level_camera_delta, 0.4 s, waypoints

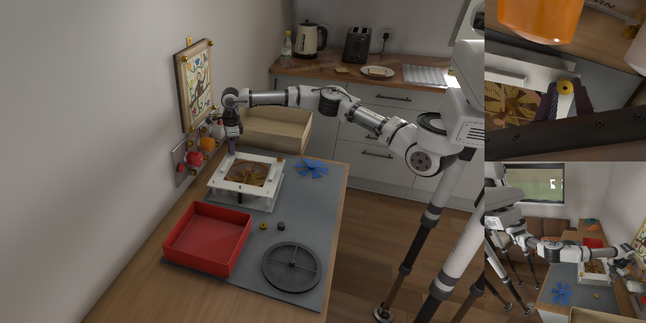R -46 695 1091, -1 100 0, -18 0 98, 24. Base. Camera 798, 0 57 82, 100 0 0

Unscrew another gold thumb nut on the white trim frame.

R500500500501413499476 B500500500
